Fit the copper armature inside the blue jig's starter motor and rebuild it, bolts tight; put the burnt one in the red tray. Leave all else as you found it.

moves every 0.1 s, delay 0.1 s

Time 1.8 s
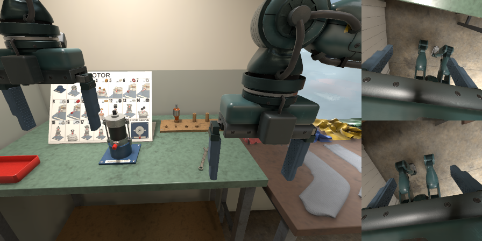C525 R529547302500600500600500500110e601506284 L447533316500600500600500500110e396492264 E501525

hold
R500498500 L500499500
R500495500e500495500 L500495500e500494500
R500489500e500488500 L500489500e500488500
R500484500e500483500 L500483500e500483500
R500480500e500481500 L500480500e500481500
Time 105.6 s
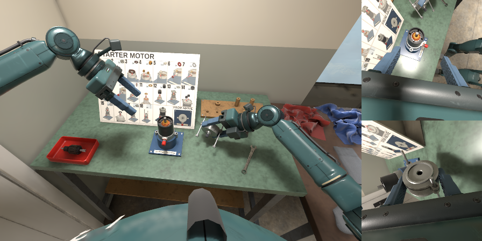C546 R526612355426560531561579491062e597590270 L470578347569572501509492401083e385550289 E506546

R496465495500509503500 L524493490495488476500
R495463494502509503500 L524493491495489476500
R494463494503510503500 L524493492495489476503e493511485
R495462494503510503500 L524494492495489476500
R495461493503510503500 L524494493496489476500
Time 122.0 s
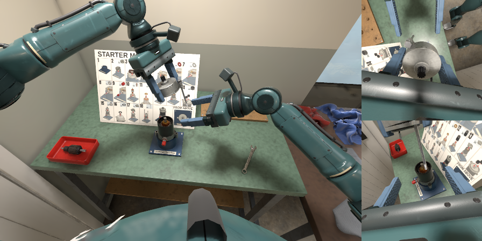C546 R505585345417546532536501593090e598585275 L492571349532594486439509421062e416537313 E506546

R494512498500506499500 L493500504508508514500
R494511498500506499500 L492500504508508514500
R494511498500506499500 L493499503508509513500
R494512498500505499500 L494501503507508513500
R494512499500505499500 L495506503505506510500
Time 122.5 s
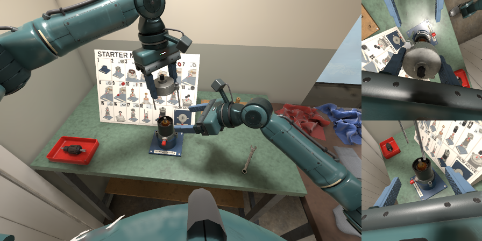C546 R502591344422548540546501589090e597588273 L488571351508600496426503432062e421532315 E506546

R495511499500505498500 L496511503504504506500
R495510498499505498500 L497515502
R495508498499505499500 L499515500
R497506499 L500511500
R498504500500502500500 L500507500
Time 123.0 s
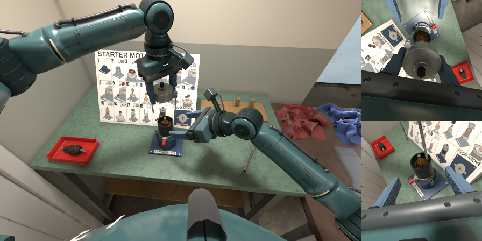C546 R499597344427550546554500584090e594592271 L487578352500600500423500436062e423533315 E506546

R499502500 L500503500
hold
hold
hold
L500509499500501500500
L500518498e498506500
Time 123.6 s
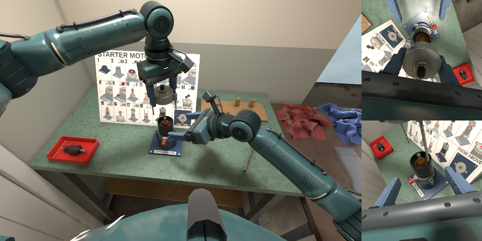C546 R499597344427550547555500584090e593593270 L487580352500600500423500436062e423534315 E506546

L500524499500501500500e499507500
L500524500
L500522500
L500519500
L500515500
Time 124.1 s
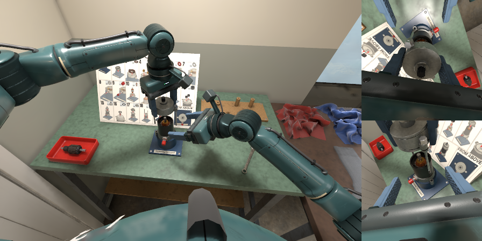C546 R499597344427550547555500584090e593593270 L487591352500600500422500437062e422539315 E506546

L500512499
L500507500
L500504500
hold
hold
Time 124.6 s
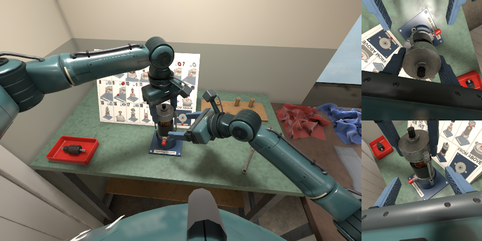C546 R499597344427550547555500584090e593593270 L487598352500600500422500437062e422542315 E506546

hold
L500500500
L500500501500501500500
L500500501
L500500501
L500503500
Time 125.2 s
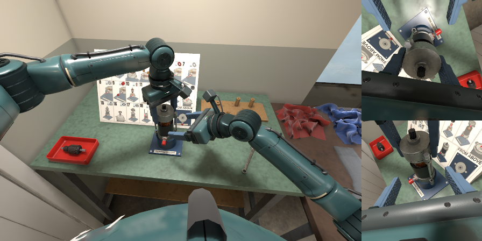C546 R499597344427550547555500584090e593593270 L487598352500600500422500438062e422542315 E506546

L500505500
L500506500
L500505500
L500503500
hold
